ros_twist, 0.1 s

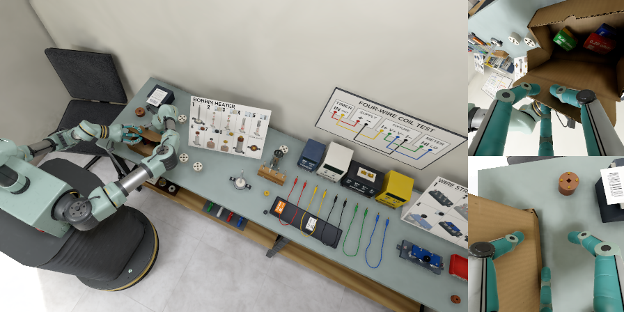R 623 -80 96, 1 51 -86, 80 -52 -30, 80, tips 0 -48 147, 42 24 147, -41 24 146. L 491 -93 203, 58 -58 -56, 3 71 -70, 20, tips 0 16 147, 17 -10 146, -15 -9 147. Base. Camera 7 -792 1442, 43 16 -89, 44 -90 5

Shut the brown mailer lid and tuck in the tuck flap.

right_twist: {linear: {x: 0.000, y: 0.000, z: 0.000}, angular: {x: 0.00, y: 0.00, z: 0.00}}
right_gripper: {position: 0.080}
right_thumb: {thumb_x: 0.000, thumb_y: 0.000, thumb_z: 0.000}
right_index: {index_x: 0.000, index_y: 0.000, index_z: 0.000}
right_middle: {middle_x: 0.000, middle_y: 0.000, middle_z: 0.000}
left_twist: {linear: {x: 0.000, y: 0.000, z: 0.000}, angular: {x: 0.00, y: 0.00, z: 0.00}}
left_gripper: {position: 0.011}
left_thumb: {thumb_x: 0.000, thumb_y: -0.015, thumb_z: 0.000}
left_index: {index_x: -0.009, index_y: 0.005, index_z: 0.000}
left_middle: {middle_x: 0.012, middle_y: 0.010, middle_z: 0.000}
cmd_vel: {linear: {x: 0.000, y: 0.000}, angular: {z: 0.00}}
